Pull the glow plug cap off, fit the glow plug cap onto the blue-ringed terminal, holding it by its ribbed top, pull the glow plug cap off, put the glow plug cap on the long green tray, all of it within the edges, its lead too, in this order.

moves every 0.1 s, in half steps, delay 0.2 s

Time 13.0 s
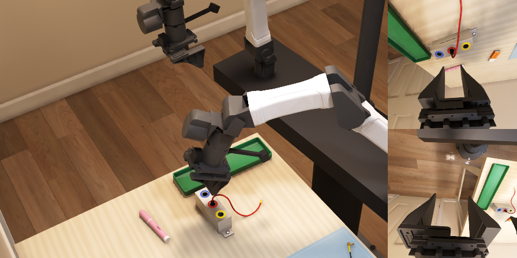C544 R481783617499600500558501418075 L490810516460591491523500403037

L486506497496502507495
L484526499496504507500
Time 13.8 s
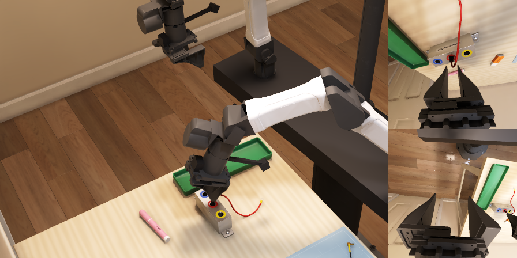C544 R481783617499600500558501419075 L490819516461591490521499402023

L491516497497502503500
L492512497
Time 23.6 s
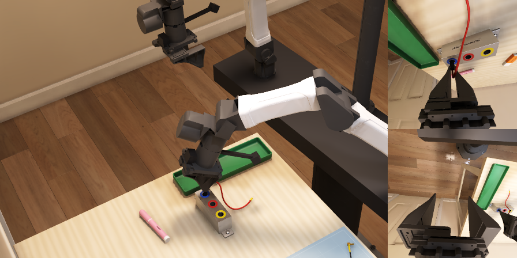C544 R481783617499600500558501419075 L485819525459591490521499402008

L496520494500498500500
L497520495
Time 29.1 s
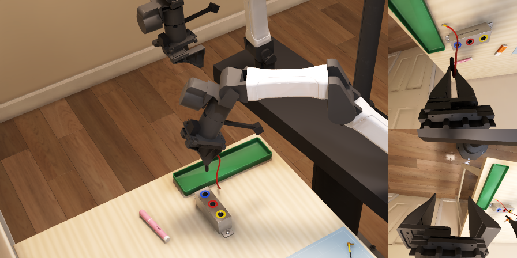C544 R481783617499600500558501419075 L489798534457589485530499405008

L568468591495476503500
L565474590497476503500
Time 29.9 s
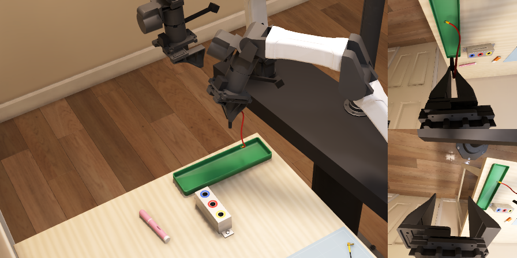C544 R481783617499600500558501419075 L505791560458588479542498409008

L505496497497496501500
hold
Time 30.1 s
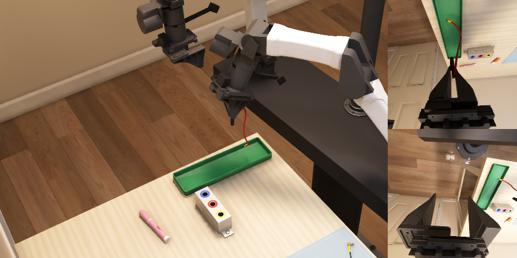C544 R481783617499600500558501419075 L506791562458588478544498410008

hold
hold
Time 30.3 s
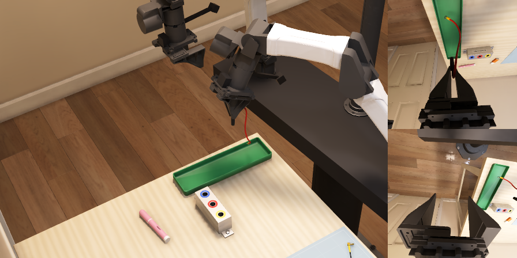C544 R481783617499600500558501419075 L506791562459588477544498410008

hold
hold
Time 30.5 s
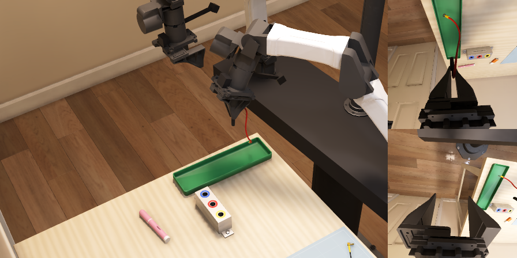C544 R481783617499600500558501419075 L506791562459588477544497410008

hold
hold
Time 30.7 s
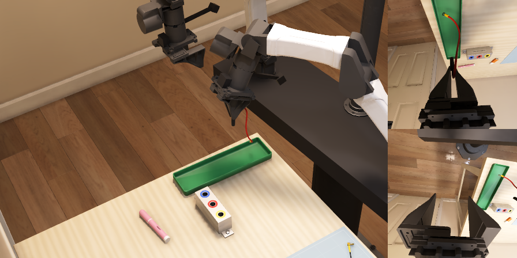C544 R481783617499600500558501419075 L506791562459588477544497410008

hold
hold
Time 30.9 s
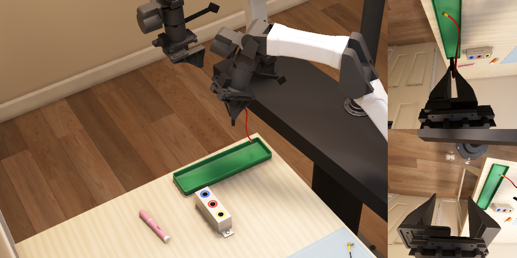C544 R481783617499600500558501419075 L506791562459588477544497410008

L487504500499498510500
L474516502499496516500
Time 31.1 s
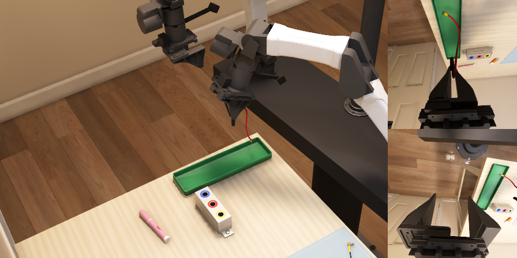C544 R481783617499600500558501419075 L506791562459588477544497410008

L464534500495498521500
L456548498494498523500
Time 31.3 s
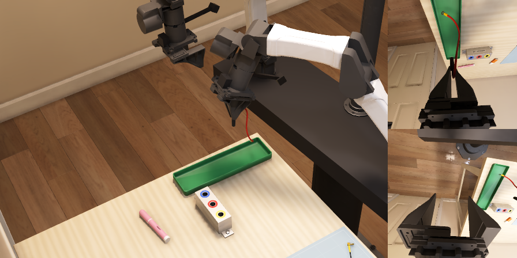C544 R481783617499600500558501419075 L507793561459588476544497410008

L454562493492498523500
L451570488490498522500
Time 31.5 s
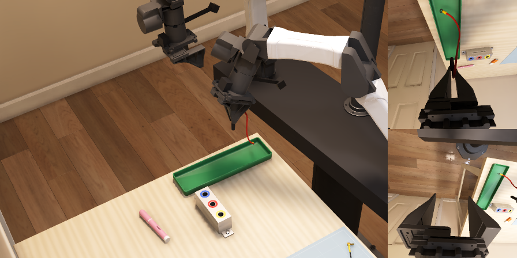C544 R481783617499600500558501419075 L505797561457586475545496411008

L448570485490496524500
L444564485488496523500
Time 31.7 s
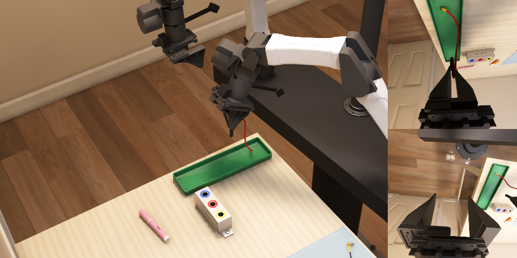C544 R481783617499600500558501419075 L504803560455585472546495411008

L438560483488496523500
L432552481489498521500
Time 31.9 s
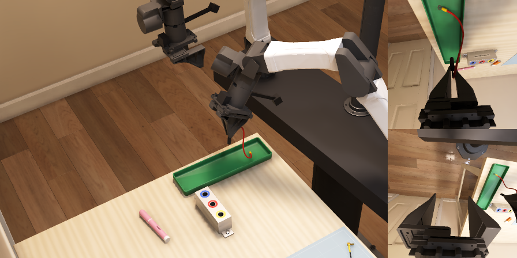C544 R481783617499600500558501419075 L502809559453583470546494412008

L431542481489498521500
L429534480490498522500
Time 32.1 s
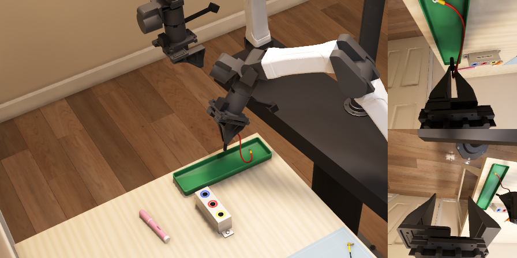C544 R481783617499600500558501419075 L498814558450580467547494412008

L431530481490498522500
L434528478489498520500
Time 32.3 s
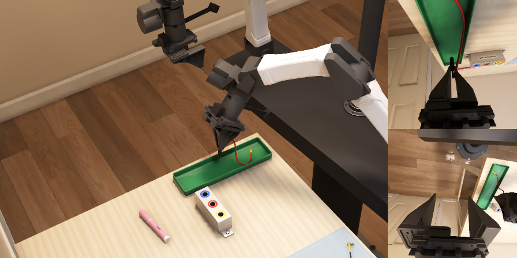C544 R481783617499600500558501419075 L494817556447578465548493413008

L437526474489498520500
L444524473486498516500
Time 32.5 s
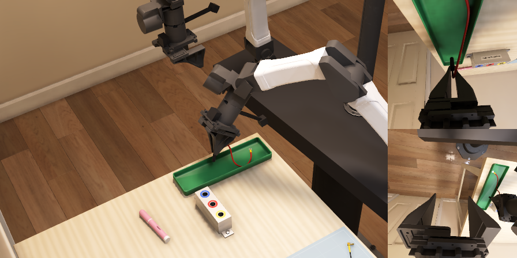C544 R481783617499600500558501419075 L490820555445575463549493413008

L450520468483500513500
L457514466478502509500
